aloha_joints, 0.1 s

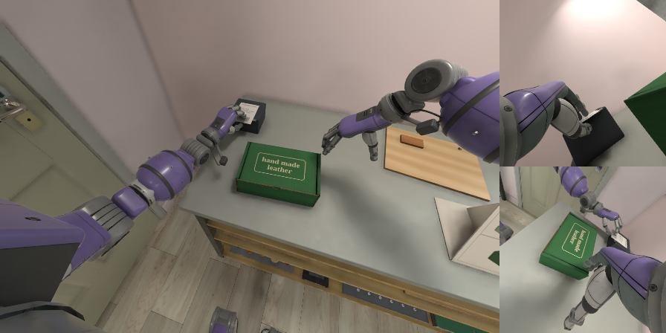R joints 99 37 -80 79 96 -70 -48, 550 -131 942, 1 -21 -98, 10 97 -21, 96, tips 15 -12 123, 21 106 124, 4 106 125, -13 107 121. L joints 43 30 -27 72 24 11 12, 661 220 878, 79 -22 -57, -55 15 -82, 15, tips 15 -31 125, 21 -61 126, 4 -61 126, -13 -64 122. Torso joints 458. Base. Head 18 53. Camera 145 23 1335, 57 18 -80, 30 -95 0
[0.750, 0.528, -0.471, 1.261, 0.413, 0.200, 0.214, 0.16, 0.015, -0.031, 0.125, 0.021, -0.061, 0.126, 0.004, -0.061, 0.126, -0.013, -0.064, 0.122, 1.723, 0.650, -1.394, 1.372, 1.671, -1.229, -0.832, 1.00, 0.015, -0.012, 0.123, 0.021, 0.106, 0.124, 0.004, 0.106, 0.125, -0.013, 0.107, 0.121, 0.458, 0.000, 0.000, 0.000, 0.309, 0.928]

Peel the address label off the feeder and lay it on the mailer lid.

[0.750, 0.528, -0.471, 1.261, 0.413, 0.200, 0.214, 0.06, 0.015, -0.036, 0.125, 0.021, -0.054, 0.126, 0.004, -0.055, 0.126, -0.013, -0.058, 0.122, 1.723, 0.650, -1.394, 1.372, 1.670, -1.229, -0.831, 1.00, 0.015, -0.013, 0.123, 0.021, 0.106, 0.124, 0.004, 0.107, 0.125, -0.013, 0.106, 0.122, 0.458, 0.000, 0.000, 0.000, 0.309, 0.928]
